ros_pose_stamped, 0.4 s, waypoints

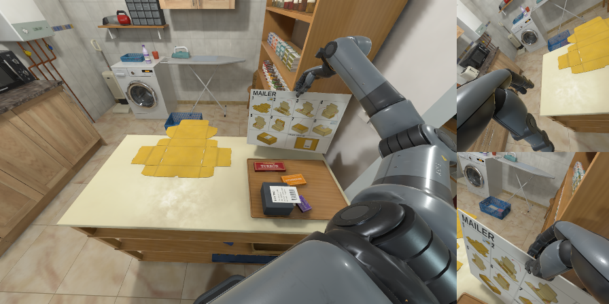R 582 -608 1207, 11 34 -93, 89 -46 -7, 0, tips 18 40 123, 24 57 123, 6 52 125, -13 49 120. L 456 346 1250, 0 0 -100, -100 0 0, 96, tips 17 13 122, 29 -106 123, 6 -107 125, -18 -107 121. Base. Head -26 45. Camera 123 -37 1502, 63 -31 -71, -44 -90 0
right_pose: {position: {x: 0.5822, y: -0.6076, z: 1.2066}, orientation: {x: -0.843, y: -0.505, z: -0.137, w: 0.121}}
right_gripper: {position: 0.0000}
right_thumb: {thumb_x: 0.0175, thumb_y: 0.0404, thumb_z: 0.1228}
right_index: {index_x: 0.0244, index_y: 0.0570, index_z: 0.1233}
right_middle: {middle_x: 0.0056, middle_y: 0.0523, middle_z: 0.1245}
right_ring: {ring_x: -0.0127, ring_y: 0.0489, ring_z: 0.1202}
left_pose: {position: {x: 0.4561, y: 0.3456, z: 1.2498}, orientation: {x: -0.707, y: 0.707, z: 0.000, w: 0.000}}
left_gripper: {position: 0.0960}
left_thumb: {thumb_x: 0.0168, thumb_y: 0.0126, thumb_z: 0.1220}
left_index: {index_x: 0.0291, index_y: -0.1060, index_z: 0.1235}
left_middle: {middle_x: 0.0056, middle_y: -0.1069, middle_z: 0.1246}
left_ring: {ring_x: -0.0180, ring_y: -0.1070, ring_z: 0.1210}
base: {forward: 0.0000, left: 0.0000, turn_left: 0.000}
head: {pan: -0.455, tilt: 0.787}

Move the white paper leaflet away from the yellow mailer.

right_pose: {position: {x: 0.5795, y: -0.6247, z: 1.1728}, orientation: {x: -0.844, y: -0.505, z: -0.135, w: 0.118}}
right_thumb: {thumb_x: 0.0192, thumb_y: 0.0554, thumb_z: 0.1171}
right_index: {index_x: 0.0236, index_y: 0.0500, index_z: 0.1215}
right_middle: {middle_x: 0.0056, middle_y: 0.0459, middle_z: 0.1214}
right_ring: {ring_x: -0.0131, ring_y: 0.0479, ring_z: 0.1198}
left_pose: {position: {x: 0.4560, y: 0.3462, z: 1.2496}, orientation: {x: -0.707, y: 0.707, z: 0.000, w: 0.000}}
base: {forward: -0.0001, left: 0.0000, turn_left: 0.000}
head: {pan: -0.453, tilt: 0.787}
